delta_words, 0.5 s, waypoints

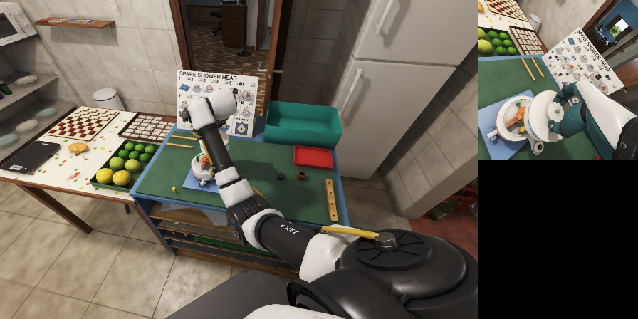R -95 489 573, 0 100 1, -33 -1 95, 37, tips 15 20 125, 24 72 125, 6 73 126, -10 43 56, -22 42 51. Base. Camera 701, 0 74 68, 100 0 0

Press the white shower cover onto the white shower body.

R left 38 down 26 near 25 tipaway 0 close 15t501512498i499494499m500494499r499501500l501499501 B500500500
